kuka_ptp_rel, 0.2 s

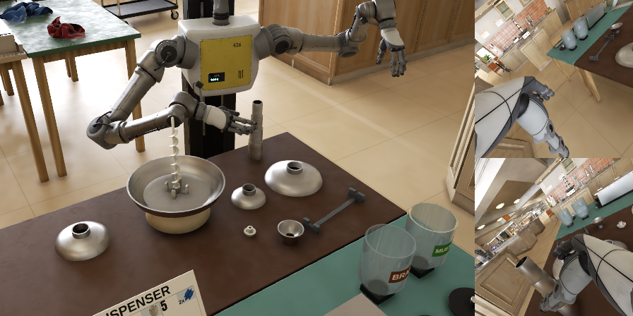R joints 18 49 -20 134 -110 43 -110, 418 -33 183, -17 92 -34, 98 18 0, 92, tips 10 -3 134, 24 104 136, 6 107 135, -11 103 131. L joints -16 75 58 126 88 -98 20, 386 576 293, 0 0 -100, -100 0 0, 104, tips 9 10 133, 25 -112 135, 7 -113 135, -11 -113 131. Torso joints 581. Base. Camera 1854 -613 1022, -78 30 -55, 35 94 2

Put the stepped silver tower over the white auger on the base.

R: PTP_REL {A1 0.95, A2 -3.17, A3 -1.87, A4 0.48, A5 -4.82, A6 1.71, A7 2.68}
R: GRIP(74.7)
R: SET_thumb({thumb_x 1.5, thumb_y 6.4, thumb_z 0.4})
R: SET_index({index_x -0.1, index_y -6.9, index_z 0.3})
R: SET_middle({middle_x 0.0, middle_y -7.0, middle_z 0.0})
R: SET_ring({ring_x 0.0, ring_y -6.8, ring_z -0.1})
